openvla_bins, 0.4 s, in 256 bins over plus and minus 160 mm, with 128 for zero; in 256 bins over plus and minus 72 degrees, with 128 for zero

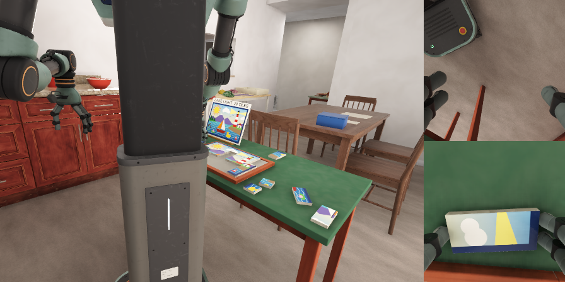R -82 6 1249, -5 95 32, 60 -23 77, 95, tips 0 -58 146, 12 54 146, -12 55 146. L -518 -50 815, -5 95 32, -99 -9 11, 103, tips 0 61 145, 12 -59 147, -12 -59 147. Base. Camera 422, 5 -95 -32

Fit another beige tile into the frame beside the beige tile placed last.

128 128 128 128 128 128 158 128 134 129 128 124 128 128 123 128 128 128 128 128 128 128 210 128 128 128 128 128 128 128 128 128 128 128 128
